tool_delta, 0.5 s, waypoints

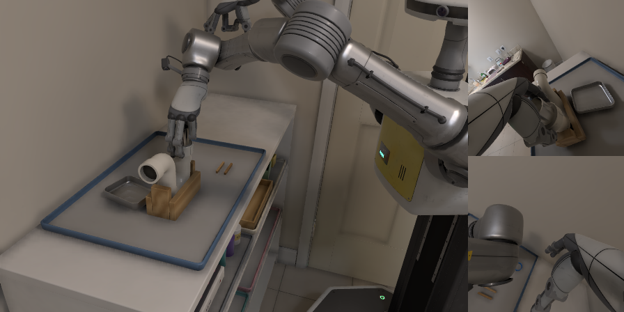R -3 207 1027, 0 100 0, -93 0 36, 104, tips 9 -10 133, 26 112 135, 7 113 135, -11 43 72. L -107 399 815, 0 100 0, 18 0 98, 54, tips 13 -15 134, 26 -86 136, 7 -85 136, -11 -47 60. Camera 539, 2 46 89, 100 -4 0

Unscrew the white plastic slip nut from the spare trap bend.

R500500500t500500500i500500500r500500500 L501498500500500603511t499505500i500494500m500494500r500503507
